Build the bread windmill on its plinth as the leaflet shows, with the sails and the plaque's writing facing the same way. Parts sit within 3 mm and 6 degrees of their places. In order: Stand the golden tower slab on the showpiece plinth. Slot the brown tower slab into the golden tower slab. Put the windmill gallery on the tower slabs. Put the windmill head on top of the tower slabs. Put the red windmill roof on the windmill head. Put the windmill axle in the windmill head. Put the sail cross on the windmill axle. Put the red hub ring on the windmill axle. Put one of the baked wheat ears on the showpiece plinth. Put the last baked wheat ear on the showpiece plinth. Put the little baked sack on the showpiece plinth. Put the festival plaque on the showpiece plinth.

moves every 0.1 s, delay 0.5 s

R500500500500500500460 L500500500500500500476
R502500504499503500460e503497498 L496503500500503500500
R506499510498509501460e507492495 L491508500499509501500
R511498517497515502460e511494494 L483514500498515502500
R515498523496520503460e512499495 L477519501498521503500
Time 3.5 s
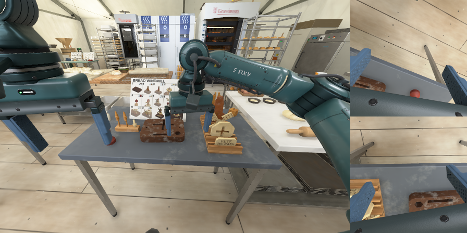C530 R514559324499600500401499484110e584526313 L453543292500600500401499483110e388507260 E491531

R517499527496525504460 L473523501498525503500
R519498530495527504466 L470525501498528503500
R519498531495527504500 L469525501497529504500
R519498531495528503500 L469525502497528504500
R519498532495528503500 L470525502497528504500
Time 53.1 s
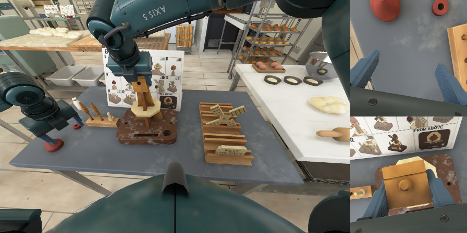C545 R472556348500587549600500500052e539491293 L402591315478597513550500587086e369538247 E500546

R501479489 L480499495500509500500
R503471485501501499500e504483486 L468499493500514500500
R509467485501504499500e507481484 L460499492500517500500
R528471490500511499500e518481485 L459500492501517500500
R548477498500517499500 L465503494501515500500
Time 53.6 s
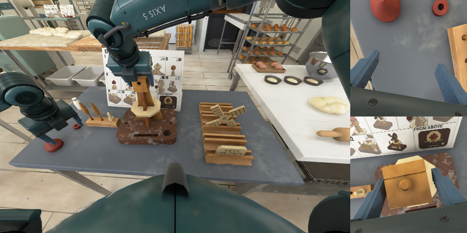C545 R472554346500588548600500500068e539490292 L400591314478597514552500585086e369538245 E500546

R558480503501521499500 L478509498500510501500
R561484505501522499500 L491513501
R562491509501522498500 L497509502
R562498513501523498500
R560506517501522498500
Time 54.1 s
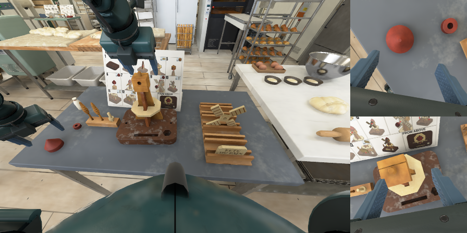C545 R484539341509587549599499485068e547480285 L380592310484597520574499567086e369539228 E500546

R557511520501521499500
R555515522502520499500e521512513
R553518523502520498500e525521521
R552520524501520498500e527527524
R552520524501519499500e524527521
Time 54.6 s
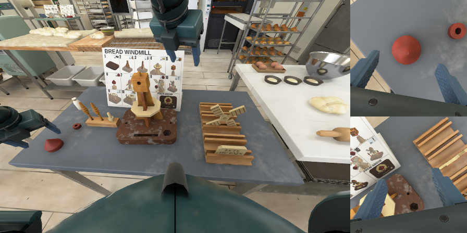C545 R517535346529586543584498446068e562476282 L378595311483597520577500564086e368539227 E500546

R552519523501519499500e522527518
R552519521502519498500e517524514
R552518520502519498500e515525513
R553517519501520498500e514526512
R554517517501520499500
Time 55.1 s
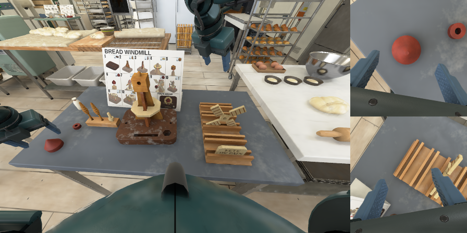C545 R547545359545584530558498419068e575488292 L378595311483597520577500564086e368539227 E500546

R553517516502520499500e508525511
R550516515502519498500e506528511
R545514513501517498500
R534510509501513499500
R521506506501508499500
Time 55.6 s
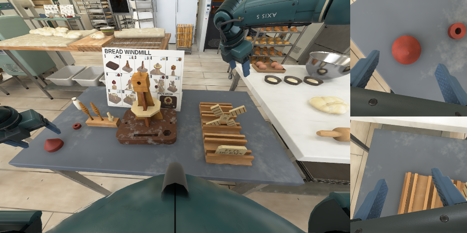C545 R576556370555583512523498403068e583502299 L378595311483597520577500564086e368539227 E500546

R510502503
hold
hold
L500501500
L499507500
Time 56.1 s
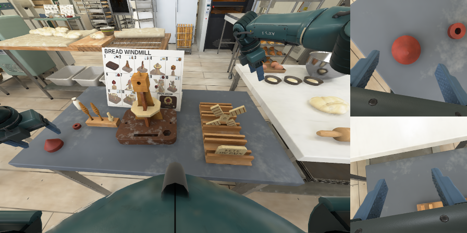C545 R598562376558582497495500400068e583514305 L378595311483597520577500564086e368539227 E500546

L497514500
L496518501
L496520502
L496521503
L496521504
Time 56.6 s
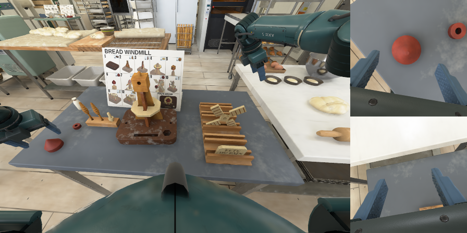C545 R599562376558581497495500400068e583514305 L378596311483597520577500564086e368539227 E500546

L497519504
L498516504
L498509502
hold
hold
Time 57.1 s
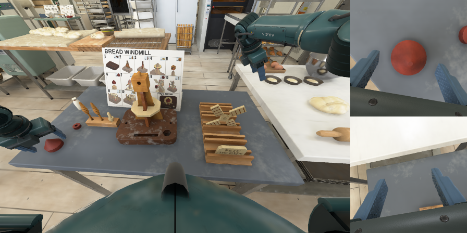C545 R598562376558581497495500400068e584514305 L376607312484597520577500564086e368539230 E500546

L500500500500500500460
L500500500500500500460
L500500500500500500460
L500500500500500500460
L500500500500500500460
L500500500500500500460
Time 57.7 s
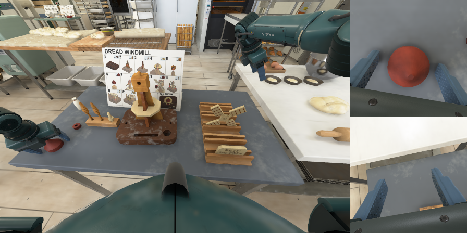C545 R598562376558581497495500400068e584514305 L375612313484597520577500564086e368539231 E500546

L500500500500500500490
L500500500500500500490
L501493500500500500490
L502482501
L511472504500502500500
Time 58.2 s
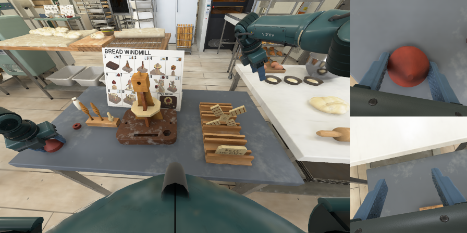C545 R598562376558581497495500400068e583514305 L375612313484597520577500564056e368539231 E500546

L527465508500506500500
L539462512500509500500
L546463514500510500500
L547464515500510500500
L548462516500511499500
Re500500500 L548462516499511499500e506487539
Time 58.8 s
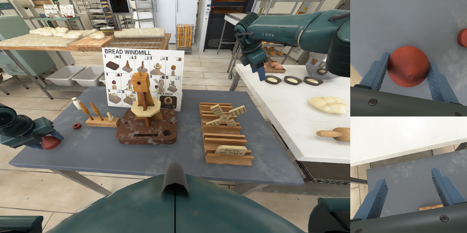C545 R598562376558581497495500400068e584514305 L379603314484597520578500562056e368539232 E500546

L548462516499512500500
L546461516500512500500
L546461516500513500500
L546460516501514500500
L546460516501514500500
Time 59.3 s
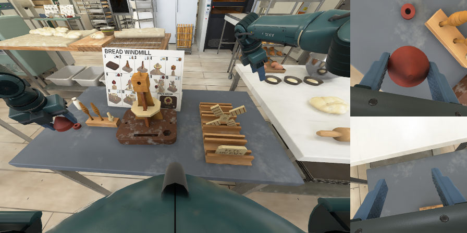C545 R598562376558581497495500400068e584514305 L404582322489597523589499546056e370536250 E500546

L546461517500514500500e526475536
L546463517500514499500e529474533
L548465517500515499500e532476531
L551468517501517500500
L552474517501517500500
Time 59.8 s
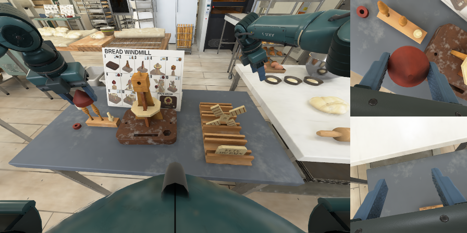C545 R598562376558581497495500400068e584514305 L429560331494597525597500522056e379525272 E500546

L552481516501517500500
L542490513501514500500
L527501508500509500500
L512506504500505499500
L504504502
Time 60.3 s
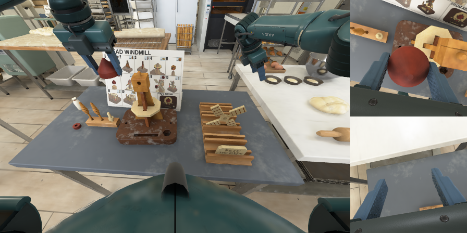C545 R598562376558581497495500400068e584514305 L456541341502597526600500493056e398512290 E500546

hold
hold
hold
L499501500
L499503500e498498498
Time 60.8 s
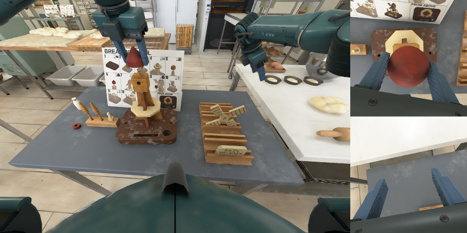C545 R598562376558581497495500400068e584514305 L472539346507597525597500474056e408511297 E500546

L499505500
L499505500
L499506500
L499506500
L499506500
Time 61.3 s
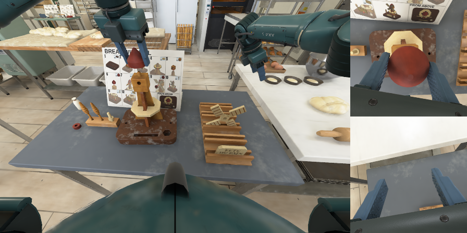C545 R598562376558581497495500400068e584514305 L472540346507597525597499474056e408511297 E500546

L499505500
L500505500
L500505500
L500506500
L500505500
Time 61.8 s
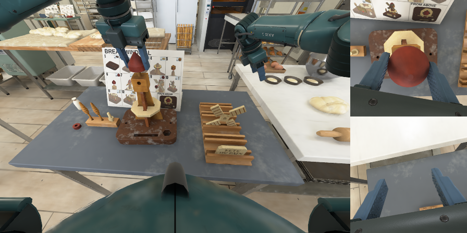C545 R598562376558581497495500400068e584514305 L472543346507597525597499474056e406513296 E500546

L500505500
L500505500
L500506500
L500506500
L500504500
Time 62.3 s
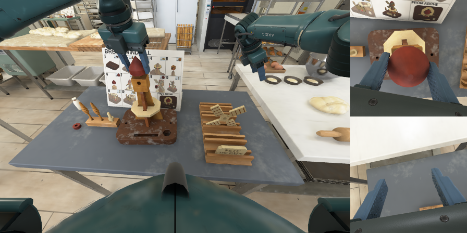C545 R598562376558581497495500400068e584514305 L472546346507597525597500474056e406514297 E500546

hold
hold
L500502500500500500517
hold
L500501500
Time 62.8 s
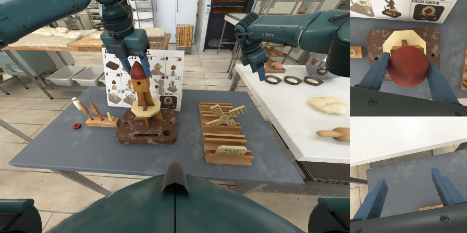C545 R598562376558581497495500400068e583514305 L472548346507597525597500474056e405516297 E500546

hold
hold
hold
L500495499
L499485496
L499474494501500500500
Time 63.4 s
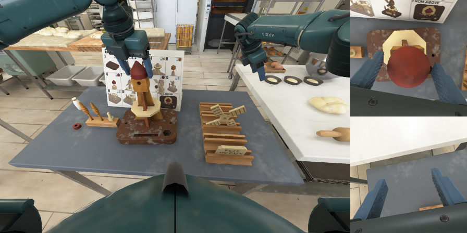C545 R598562376558581497495500400068e583514305 L472549346507597525597500474073e405516297 E500546

L500466495503499500500e504482495
L504467505509497499500e505482495
L511476522518493498500
L517486535524491497500
L522491539526491497500
L523493538526491497500
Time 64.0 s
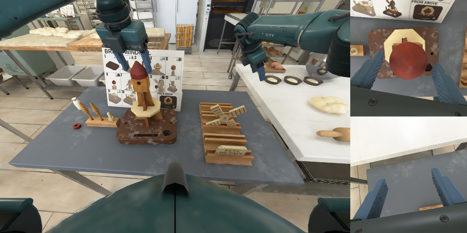C545 R598562376558581497495500400068e584514305 L472541344507596526597500474073e406511295 E500546

L521494537525491496500
L517496533521492497500
L513498526516494498500
L509499516511497499500
L503499507
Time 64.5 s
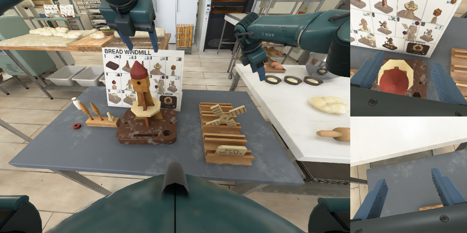C545 R598562376558581497495500400068e584514305 L480530359505579561599503489073e412507297 E500546

hold
hold
L500501500
hold
hold
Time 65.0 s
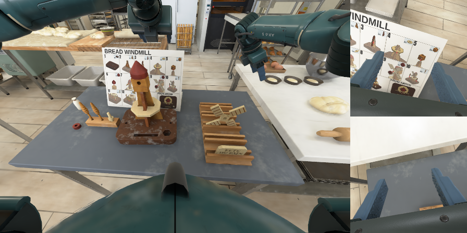C545 R598562376558581497495500400068e583514305 L487528373500557582600500500073e418509301 E500546

L500501500
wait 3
B499501500
B498504500
L499500500 B495509500
B491514500
B488518500
B486522500
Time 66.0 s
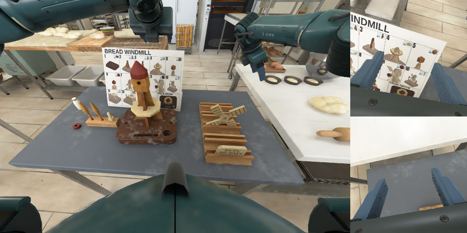C545 R598562376558581497495500400068e583514305 L487529373500557582600500500073e418509301 E500546

B484526500
B482529500
B480532500
B479534500
B478536499
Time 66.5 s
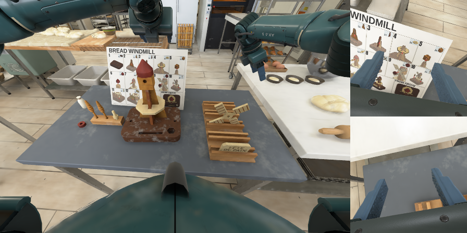C545 R598562376558581497495500400068e582514304 L487529373500557582600501500073e417509300 E500546

B478536499
B477536500
B477536500
B478535500
B480533500
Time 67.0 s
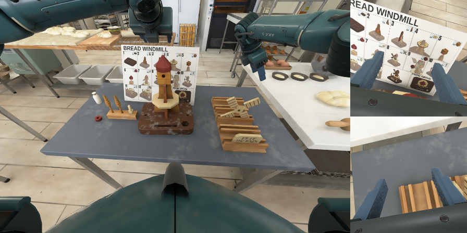C545 R598562376558581497495500400068e581514304 L487529373500557582600500500073e416509300 E500546

B481530500
B482528500
B485524500
B487521500
B490517500
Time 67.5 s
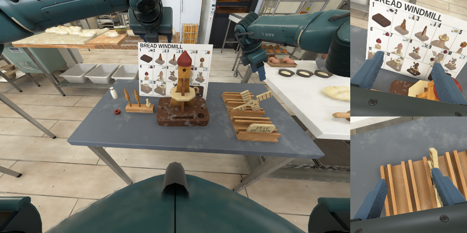C545 R599562376558581497495500400068e582514304 L487528373500557582600500500073e417509300 E500546

B493512500
B496507500
hold
hold
hold
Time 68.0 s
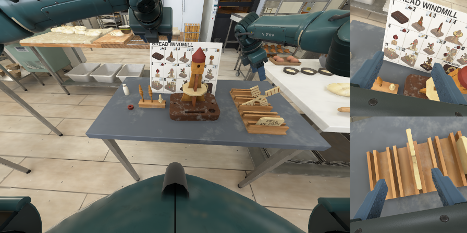C545 R598562376558581497495500400068e583514305 L487529373500557582600500500073e417509300 E500546

hold
hold
L500512499500500500466
L500526498
L500540498
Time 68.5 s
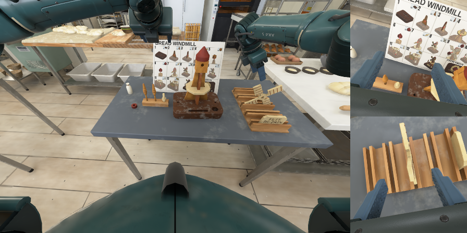C545 R598562376558581497495500400068e583514305 L487529373500557582600500500073e418509301 E500546

L500550497
L500557496
L500561496
L500561496
L500560496e501526505
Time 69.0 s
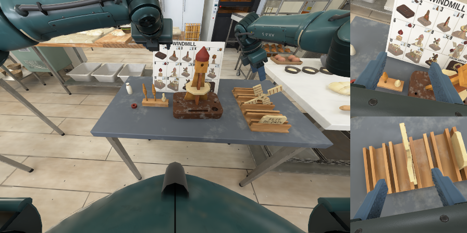C545 R598562376558581497495500400068e584514305 L487539372500557582600500500056e417513302 E500546

L500557497
L500551499
L500537505
L500522511
L500509508
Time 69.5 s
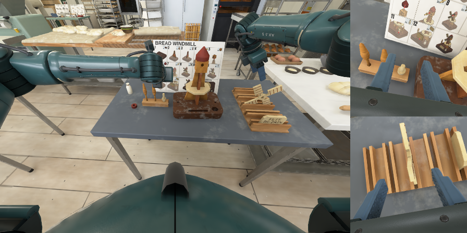C545 R598562376558581497495500400068e584514305 L487571370500557582600500500039e415528305 E500546

L500503503
hold
hold
hold
hold
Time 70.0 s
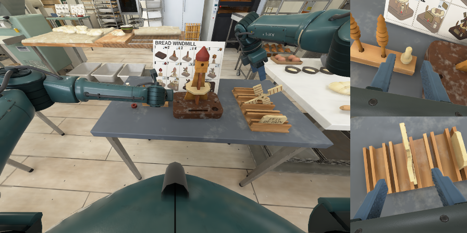C545 R598562376558581497495500400068e583514305 L487589372500557582600500500039e417538307 E500546

L500498500
hold
L500499500
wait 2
L500506505
L500512511
L500515516
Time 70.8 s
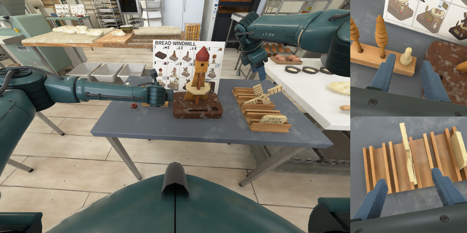C545 R598562376558581497495500400068e583514305 L487588373500557582600500500039e417538307 E500546

L500514518
L500513517
L500510514
L500506508
hold
hold
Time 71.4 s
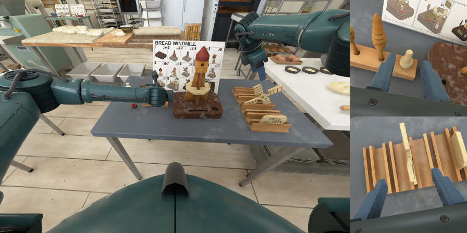C545 R598562376558581497495500400068e583514305 L487593378500557582600500500039e420541308 E500546

L500500500500499500460
hold
hold
hold
hold
hold
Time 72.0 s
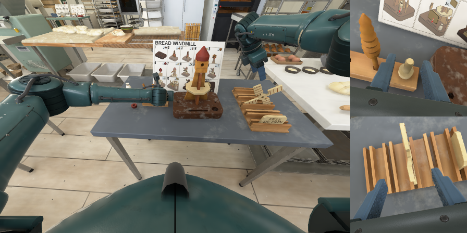C545 R598562376558581497495500400068e583514305 L487597383500557582600500500039e422543308 E500546

L500498500
L500488500
L500477499500501500500
L503469497502503502500
L508465495505505504500
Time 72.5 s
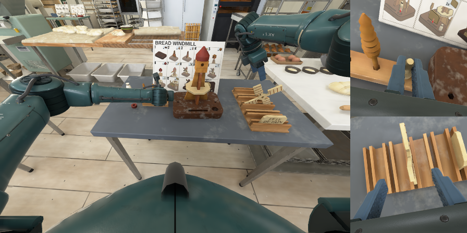C545 R598562376558581497495500400068e583514305 L487597383499557582600500501011e422543308 E500546

L515469491510509510500e502480500
L521476487514514515500
L525479485517516517500
L525480484517517517500
L524481485517517517500
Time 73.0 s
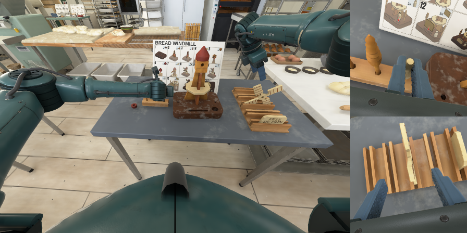C545 R598562376558581497495500400068e584514305 L488586382501555583600502498010e421536308 E500546

L523482485517517517500
L523483486517517517500
L522485487517517517500
L522485486517517517500
L521485486516517517500
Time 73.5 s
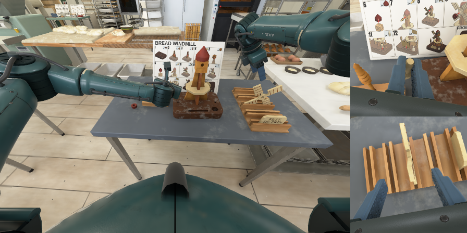C545 R598562376558581497495500400068e583514305 L500573375513532594591534476010e424529309 E500546

L521486486516517517500
L521486487517517517500
L521486488517517517500
L522487488517517517500
L523487489517516517500e499490497
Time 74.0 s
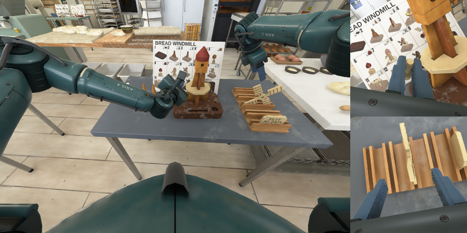C545 R598562376558581497495500400068e583514305 L512565367537509592564569467010e426522308 E500546

L522487491516516517500e498492497
L520488492515516516500e501488496
L518490494514514514500
L513493501510510510500
L507496507505506505500
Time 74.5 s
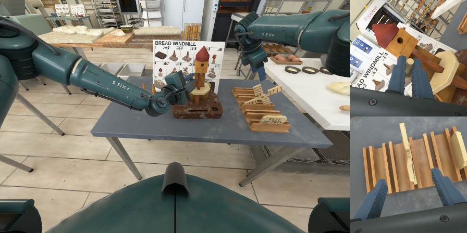C545 R598562376558581497495500400068e583514305 L524557360564498577528594479010e428515306 E500546

L503498506502502502500
hold
hold
hold
L500501501500500500509
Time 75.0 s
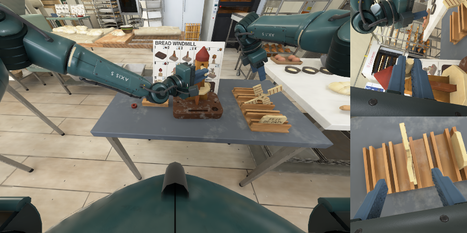C545 R598562376558581497495500400068e583514305 L533552358581500558500600500010e429511305 E500546

L500502502
L500503504499501500500
L499503505
L499502505
L500502505
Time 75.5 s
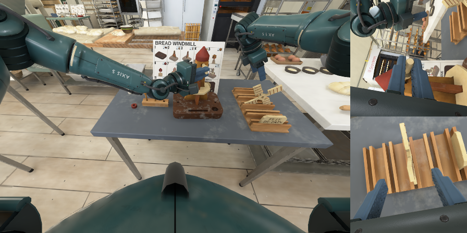C545 R598562376558581497495500400068e583514305 L534551359582500557499600501010e429511305 E500546

L500501505
L500500505
L500499506
L500500506
L500500505
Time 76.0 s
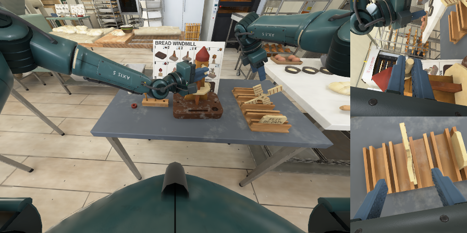C545 R598562376558581497495500400068e583514305 L534553361582500557499600500011e429513306 E500546

L500500505
L500500506
L500500506
L500500505
L500500505
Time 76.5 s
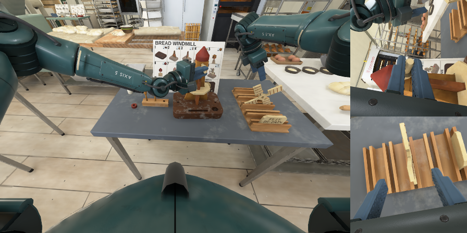C545 R598562376558581497495500400068e583514305 L534553364582501557499600500011e429515307 E500546

L500500505
L500500506
L500500506
L500500505
L500500504
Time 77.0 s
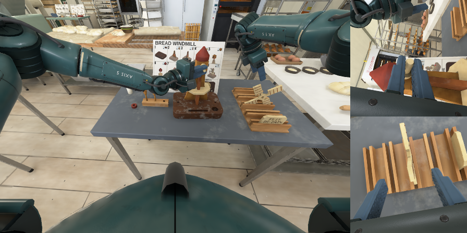C545 R598562376558581497495500400068e583514305 L534553367582501557499600500011e429516307 E500546

hold
hold
R500500500500500500468 L500500500500500500540
L500500500500500500540
L500500500500500500540
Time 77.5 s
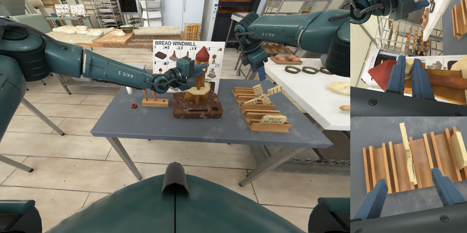C545 R598562376558581497495500400068e583514305 L534553370582501557499600500011e430518308 E500546

L500500500500500500535
hold
hold
hold
hold
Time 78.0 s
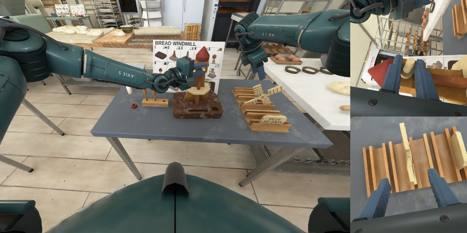C545 R598562376558581497495500400048e584514305 L534553371582500557499600500029e430518308 E500546

hold
R500508500 L496500497
R500519500 L490500493
R503526499 L485500490
R507527499500501500500e510517501 L482500488
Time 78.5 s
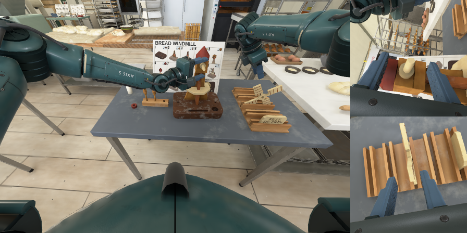C545 R598562376558581497495500400036e584514305 L534553371582500557499600500059e430518308 E500546

R511525499 L483500489
R514523499 L487500491
R513519500 L492500494
R512517499
R508511500
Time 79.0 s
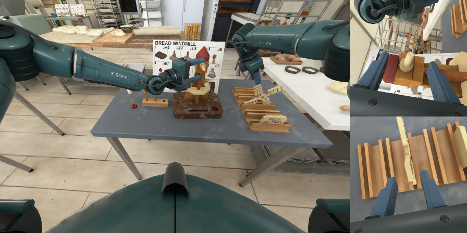C545 R600572376558581496494500400036e586519306 L528553366582501557499600500059e424516306 E500546

R503504500
R500500500
hold
hold
hold
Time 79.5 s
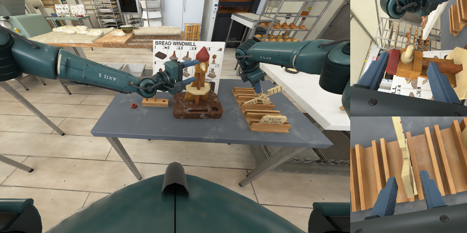C545 R606582375558581496493500400036e589524306 L524553364582500557499600500059e419516304 E500546

hold
L500501500
hold
hold
R500500500500500500464
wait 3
